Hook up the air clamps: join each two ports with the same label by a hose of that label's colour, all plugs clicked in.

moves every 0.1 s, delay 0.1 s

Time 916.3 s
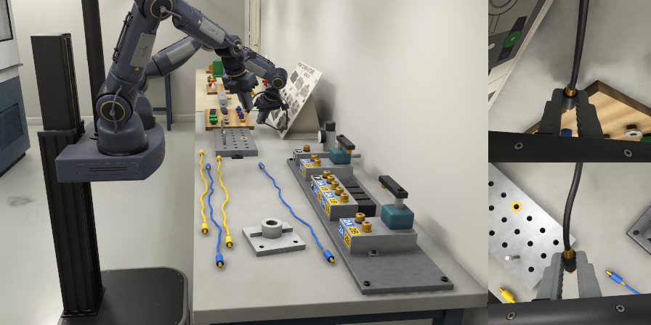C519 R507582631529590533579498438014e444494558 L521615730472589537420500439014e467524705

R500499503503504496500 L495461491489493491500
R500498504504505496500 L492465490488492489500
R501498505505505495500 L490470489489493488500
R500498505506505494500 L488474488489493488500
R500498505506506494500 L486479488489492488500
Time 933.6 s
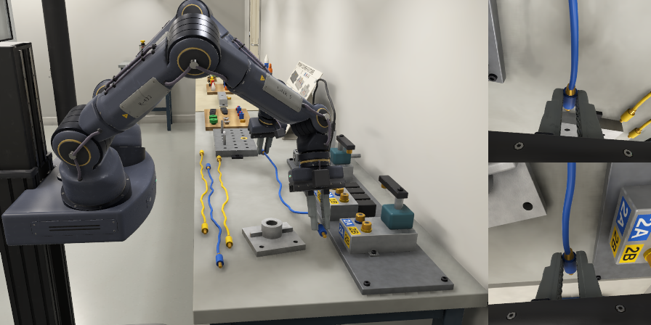C519 R542607466506592461599498510014e475512459 L519608601489592538404501471013e464504594

R479472513514511500500 L499472496487490494500
R480475514515511499500 L498475496487490494500
R481479514515512498500 L496478496487490493500
R484483515514512497500 L494482496488490493500
R485484517514512497500 L493484496488490492500
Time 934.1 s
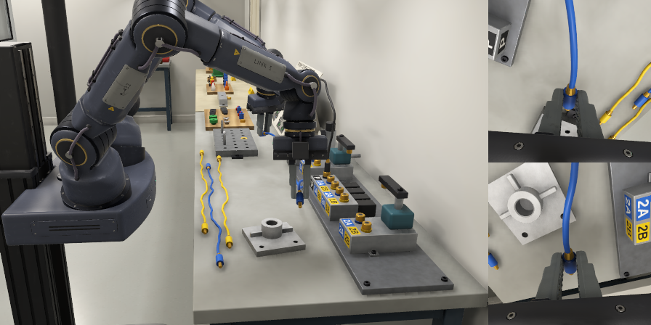C519 R532595473502599484599496490014e464505454 L518595599494599516411502455013e454498602

R485486518514512496500 L492486496488490491500
R486488519514511495500 L492488496488490491500
R487490518514511495500 L492490495489490492500
R489490519514512495500 L492490495489490491500
R491491520514512495500 L493491496489490490500
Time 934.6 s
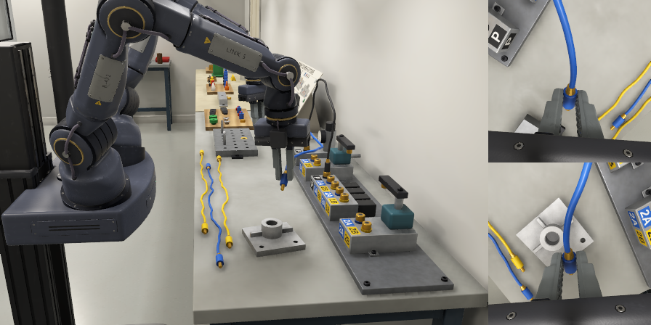C519 R524587483511599511593493465014e450498450 L514588596510599492423503437014e438491611

R493492520513511494500 L495493497489490490500
R496494521513511493500 L498494496489490490500
R498495521513511493500 L501495496490490490500
R501497521513512493500 L505496496490490489500
R505498521512512492500 L508498496491491489500
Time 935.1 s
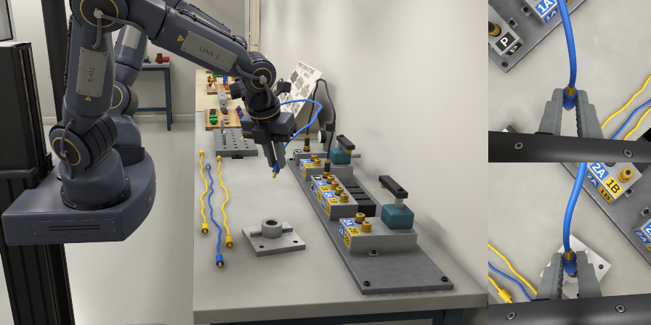C519 R522584494527591530583494444014e442494450 L513584594531592477437502423014e428489615

R509499523512512491500 L512499497492490488500
R512501524511511491500 L515501496492490488500
R516503524510511490500 L518503496492490487500
R520504524510512489500 L522504497493490487500
R522505526510512489500 L525505496494490487500
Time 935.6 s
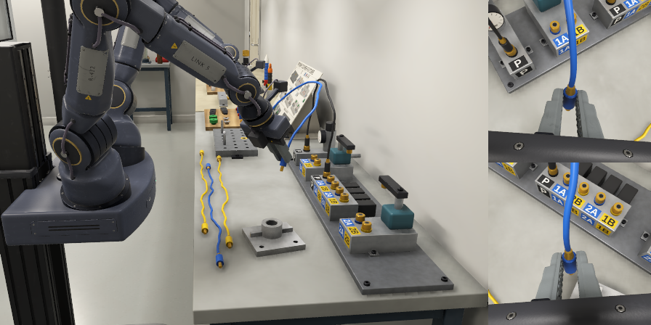C519 R529585506547579539569494428014e444494451 L520585592553580471451501413014e428490618

R524505528510512489500 L527506495494490487500
R526505531510512489500 L531506493494490487500
R530504533509512489500 L534505491494490487500
R534505533507511489500 L539506487495491487500
R536507534505510490500e531514551 L542508483496492488500e542538515
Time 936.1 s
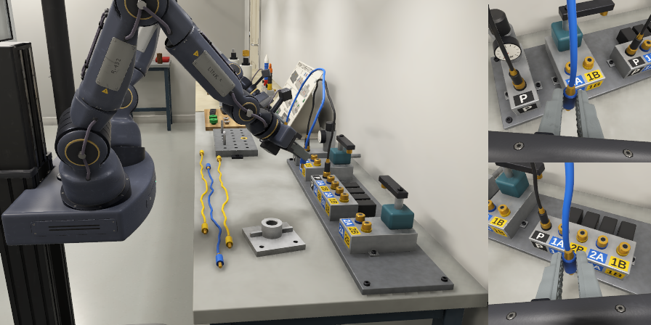C519 R545589523572558538548498412014e461495478 L539589588577559476471500404014e444505632

R533511528503507493500e529519540 L537511484498495492500e540534506
R529515521502504495500e527521531 L531514487499497495500e534529501
R522515514502502497500 L523514491e526523498
R514512508 L514511495e517516498
R506506503 L506505497e508508499
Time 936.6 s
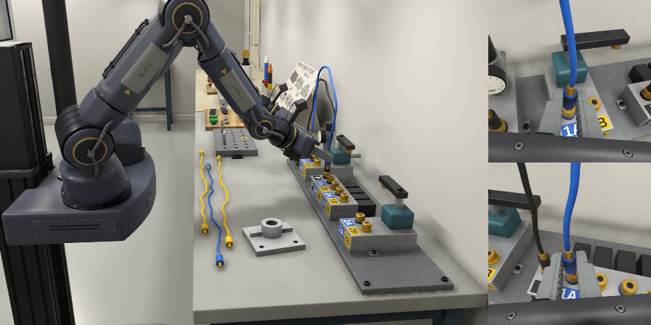C519 R561596535580549533539498408014e473504492 L556596582584550480478499403014e459519633

Le504504499
hold
hold
hold
hold
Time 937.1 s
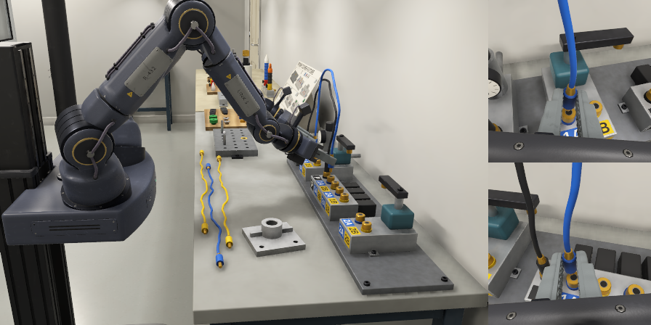C519 R562597536580549533539498408014e474505492 L557597582584550480477500403014e460519633

hold
hold
R500502499500500499500 L499502499500500498500
R500506498501500498500 L499506498
R499508498 L499507498500499498500
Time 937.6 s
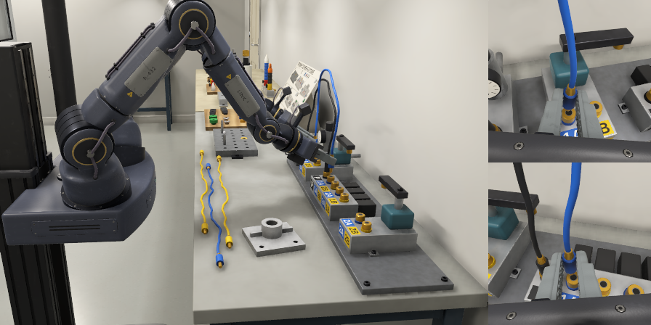C519 R562597536581549533539498408014e474505492 L557598581585550480477500403014e460520633

R499507499 L499507499
R499506500 L499506500
R499506500 L499506499
R499512500500500501500 L499511500500500501500
R499518500499500503500 L499517500500501503500
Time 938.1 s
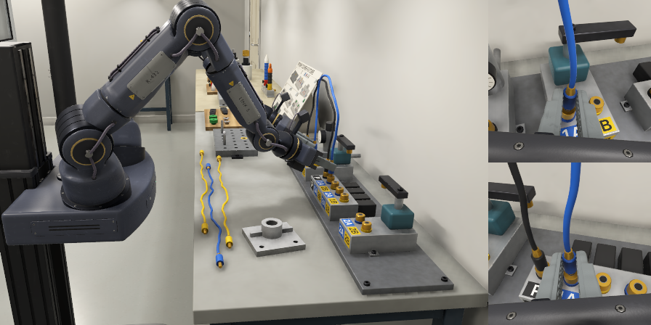C519 R562601535582547534539498408014e478509492 L557601581586547481478500402014e463526635

R498524500499500505500 L498522500500500504500
R498531499498499506500 L498527500500500506500
R497529499 L498526500
R497526499 L498521500
R498515500497500506500 L498512500500500505500
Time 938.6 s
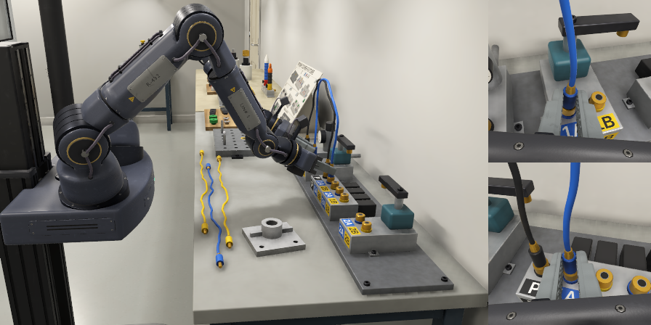C519 R562603535583545534539498408014e480511492 L557604581586546481478500402013e464529636

R498504500498500504500 L499502500500500503500
R499499500 L499498500500500502500
R499497500499500502500 L499495500
R499496500
L499495500500500499500
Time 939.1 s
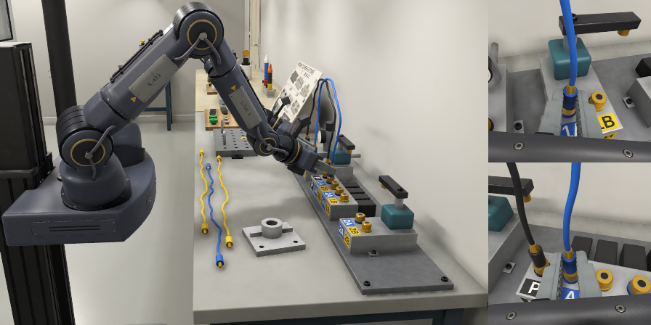C519 R562603535581547534539498408014e478510492 L557604581585549481478499402013e463526635

hold
hold
R498498500 L499498500
R498500500500500499511 L499500500501500499511
hold
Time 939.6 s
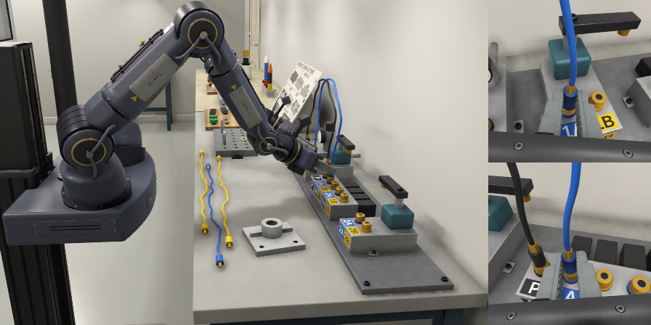C519 R562603535581548534539498408014e478509492 L557604581585549480478499402013e463526635

L499500500500500499500
hold
hold
hold
R498500498 L497500500e500504503
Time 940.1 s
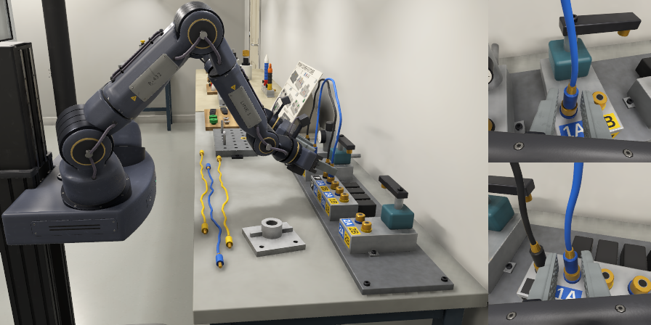C519 R562603536581547534539498408025e478510492 L557604581585548480478500403024e463526635

R491497495 L489497501e494500506
R481493492499500501505 L480493504500500501505
R470487488498498504500 L469487507501502504500
R464483486496495507513 L462483510503504507514
R467482487493493511500 L464483512505506512500
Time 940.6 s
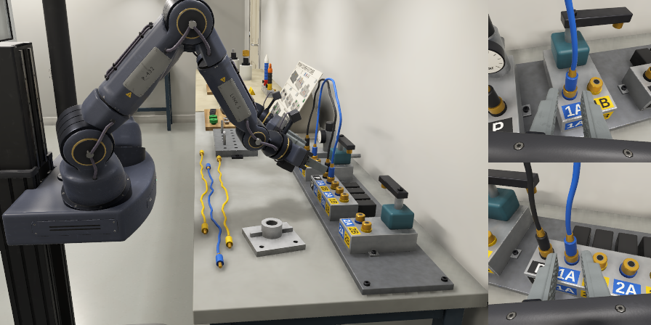C519 R553600532579551534541498409025e473504489 L547600584583552479476500403024e457521637

R472483490492492513521 L470484512505508515520
R476485492492493513500 L475484511505508515500
R479488493492493512500 L478485509504507513500
R480488493492493511505 L478485510504507512506
R477489492491492512500 L475488513506508513500
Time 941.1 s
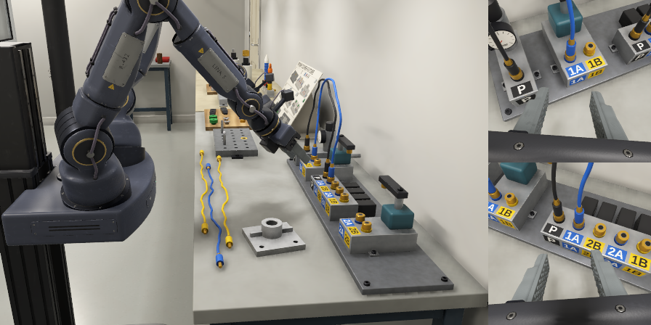C519 R538591527558574535555496417051e456492479 L531591591563574475461501408051e439494617

R473490491490491513503 L470490515508509515503
R471492490489490513500 L468492517509510515500
R471495490489489512500 L468495519509510514500
R470497490488489511500 L467497520509510514500
R470498488488489511500 L466499519510511514500
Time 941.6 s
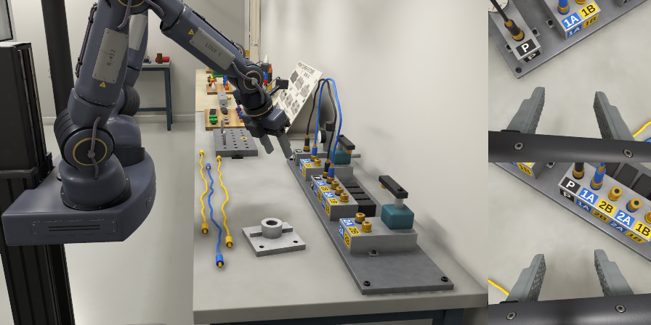C519 R523587522533591526571494430054e447489475 L515587600537591478444503417054e430488609

R470499488488489511500 L466500519510512513500
R470501488488489510500 L467501519511512513500
R470502488488489509500 L468502519511511512500
R470503487487489509500 L467503519511512511500
R471504488487488508500 L467505519511512511500
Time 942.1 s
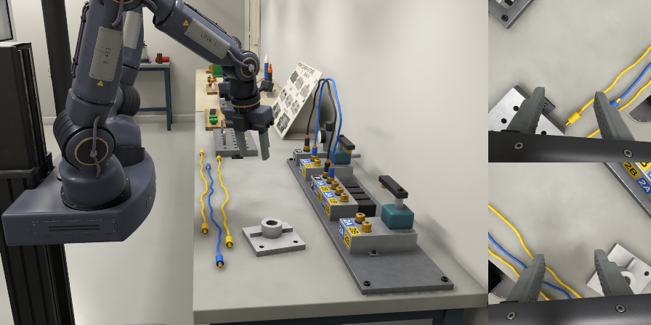C519 R507588515512599509585495448054e444487474 L497588611512599492427503432054e425487609

R472505488487488508500 L468506519512513510500
R473506488487488507500 L470506519512513509500
R473507487486487506500 L470507519512513509500
R475508488486487505500 L472508518512513508500
R476510488486487504500 L473509517512513507500
